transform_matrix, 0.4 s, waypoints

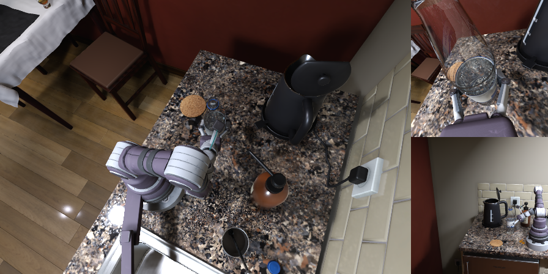R 184 152 105, 14 87 -47, 99 -16 0, 59. Camera 204 -143 681, -8 40 -91, 100 0 -9
matrix: 0.073 0.988 0.139 0.184 0.466 -0.157 0.871 0.152 0.882 0.001 -0.472 0.105; gripper: 0.059

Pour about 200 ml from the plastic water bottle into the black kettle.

matrix: 0.184 0.973 0.138 0.200 0.439 -0.207 0.874 0.174 0.880 -0.100 -0.465 0.125; gripper: 0.057
